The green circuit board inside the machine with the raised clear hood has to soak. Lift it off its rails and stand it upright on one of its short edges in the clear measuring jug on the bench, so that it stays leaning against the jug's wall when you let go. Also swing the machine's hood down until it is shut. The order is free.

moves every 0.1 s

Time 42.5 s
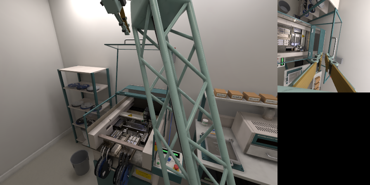C522 R479478487526570566526429565013e505463333 E465522

hold
hold
hold
hold
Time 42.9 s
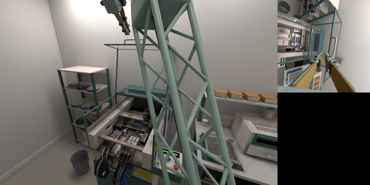C522 R479477487526570566526429565013e505462333 E465522

R506500511500500500523
R513501523
R519503535
R521503539
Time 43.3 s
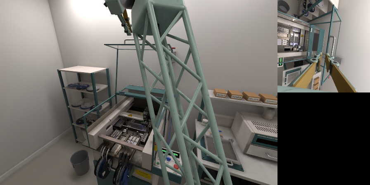C522 R484478495526571566526429566023e505466341 E465522

R522503541
R522506542
R519511538
R515514531
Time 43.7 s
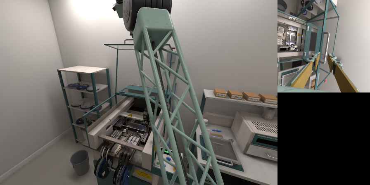C522 R492480511525572565527430567036e505477358 E465522

R511515524
R508516519
R506515515
R505512512
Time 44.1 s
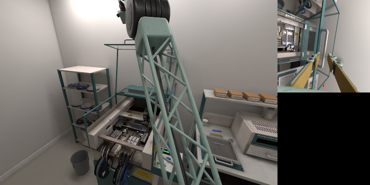C522 R496487520526571566526429566036e506480364 E465522

R503507507500500500500
hold
hold
hold
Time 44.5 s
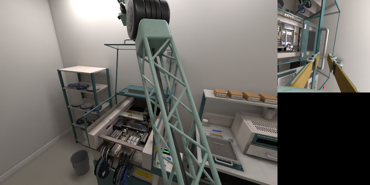C522 R497489522526571565526430566036e506481365 E465522

hold
hold
R500499500500500500464
hold
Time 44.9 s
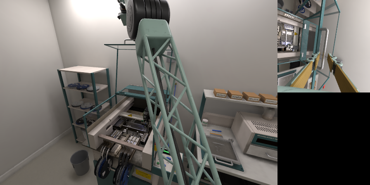C522 R497488522526571566526429566035e506481365 E465522

hold
hold
hold
hold
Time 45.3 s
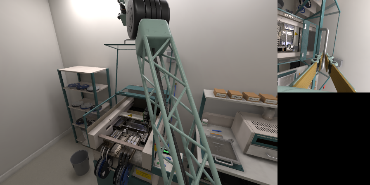C522 R497489522526571565527430566011e506481365 E465522

R498500495
R494502487
R490505474499500500500
R486508463498500501500
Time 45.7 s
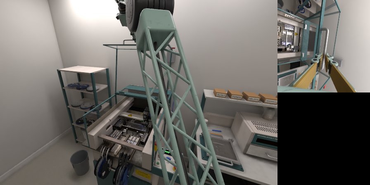C522 R495490516526570566526429565011e507476358 E465522

R483511457496500501500
R481515452
R479518449495500501500
R478522446495500501500
